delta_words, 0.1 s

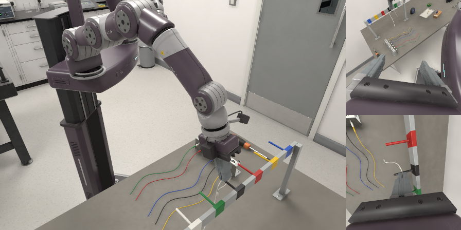R 135 501 460, 24 96 -17, 61 -28 -74, 1. L -52 346 1082, 15 64 -75, -95 30 6, 94. Base. Camera 752, 0 56 83, 100 1 0

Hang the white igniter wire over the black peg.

R right 5 down 8 near 7 tipaway 0 open 10 L right 0 tipaway 0 B500500500
